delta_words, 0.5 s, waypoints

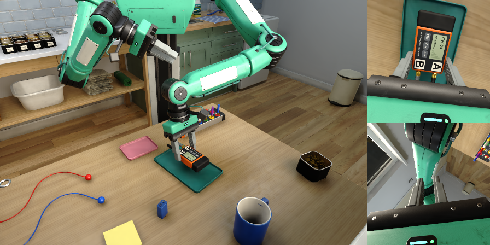R -35 230 719, 86 50 -2, -40 71 57, 19. L 9 515 619, 15 97 -18, -72 -2 -69, 59. Camera 1372, 0 54 84, 100 -1 0

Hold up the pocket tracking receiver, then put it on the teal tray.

R right 0 L down 16 tipaway 0 close 10
